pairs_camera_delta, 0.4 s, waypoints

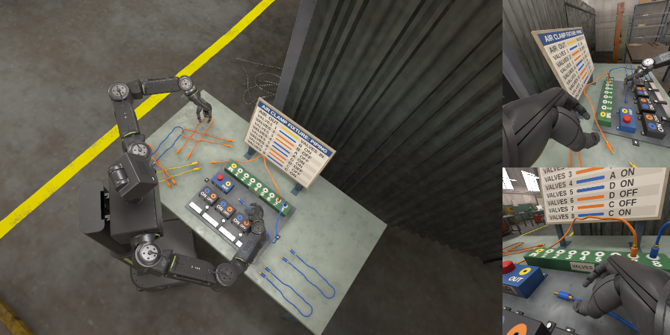R -12 207 1666, -61 -17 78, 66 -65 38, 14, tips 12 20 105, 13 58 105, 5 36 63, -9 34 56, -18 33 50. L -233 -232 1597, -11 86 50, -99 -9 -6, 14, tips 13 -20 105, 13 -58 106, 6 -36 62, -8 -34 55, -18 -33 50. Base. Camera 1652, 10 -42 -90

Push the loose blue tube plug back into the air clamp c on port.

R: position x=+0 y=+1 z=+10 rotation rx=+0.0 ry=+0.2 rz=+0.1 grip=+1 thumb thumb_x=+0 thumb_y=+0 thumb_z=+0 index index_x=+0 index_y=+0 index_z=+0 middle middle_x=+0 middle_y=+0 middle_z=+0 ring ring_x=+0 ring_y=+0 ring_z=+0 little little_x=+1 little_y=+0 little_z=-1 | L: position x=+0 y=+0 z=+1 rotation rx=-0.1 ry=-0.1 rz=+0.1 grip=-1 thumb thumb_x=+0 thumb_y=+0 thumb_z=+1 index index_x=+0 index_y=+0 index_z=+0 middle middle_x=+0 middle_y=+0 middle_z=+0 ring ring_x=+0 ring_y=+0 ring_z=+0 little little_x=+0 little_y=+0 little_z=+0 | base forward=+0 left=+0 turn_left=+0.0
